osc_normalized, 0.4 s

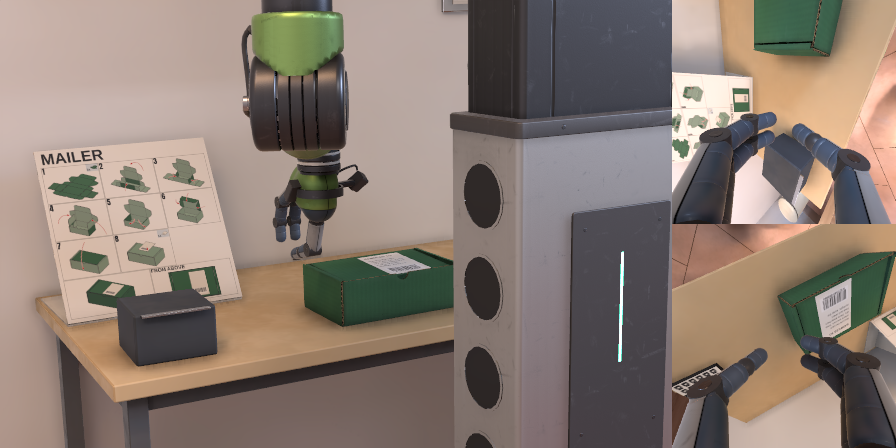R 471 -276 159, 32 25 -91, 23 91 33, 36, tips 0 -27 146, 12 26 147, -12 25 146. L 435 80 153, 64 2 -77, -77 -2 -64, 17, tips 0 18 145, 12 -17 146, -12 -17 147. Base. Camera -983 707 492, 88 -43 -20, -45 -89 -3

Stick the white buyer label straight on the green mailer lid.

[-0.011, -0.051, 0.015, 0.024, -0.011, -0.017, 0.43, 0.000, 0.000, 0.000, 0.000, 0.000, 0.000, 0.000, 0.000, 0.000, 0.000, 0.000, 0.000, 0.000, 0.000, 0.000, 0.72, 0.000, 0.000, 0.000, 0.000, 0.000, 0.000, 0.000, 0.000, 0.000, 0.000, 0.000, 0.000]
